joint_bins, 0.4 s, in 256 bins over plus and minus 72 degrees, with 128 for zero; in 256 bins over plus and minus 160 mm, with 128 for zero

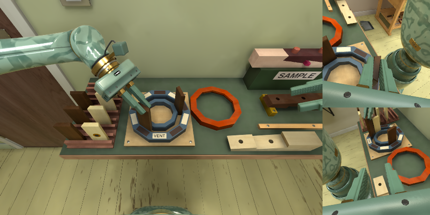R joints 5 61 28 121 -93 110 -83, 355 -301 226, 11 83 -55, 99 -14 -1, 34. L joints 95 41 -96 102 -61 76 -102, 388 47 148, -48 -66 -57, -81 59 0, 12. Torso joints 306. Base. Head 0 54. Camera 152 -1 472, 59 0 -81, 0 -100 0

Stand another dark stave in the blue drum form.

128 128 128 128 128 128 128 79 124 126 127 125 126 126 125 0 128 128 128 128 128 128
